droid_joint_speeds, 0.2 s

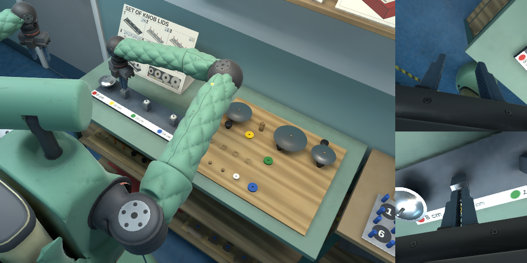R joints 99 -5 -100 92 98 -78 100, 600 337 89, 0 0 -100, -9 -100 0, 4. L joints 106 105 -93 123 93 -103 47, 450 663 183, 0 0 -100, 48 -88 0, 48. Torso joints 589. Base. Camera -149 -531 1124, 54 34 -77, 57 -82 4

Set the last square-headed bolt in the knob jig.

[-0.02, 0.00, -0.01, -0.01, -0.02, 0.01, 0.00, 1.00, 0.00, 0.00, 0.00, 0.00, 0.00, 0.00, 0.00, 0.56, 0.000, 0.000, 0.000, 0.00]
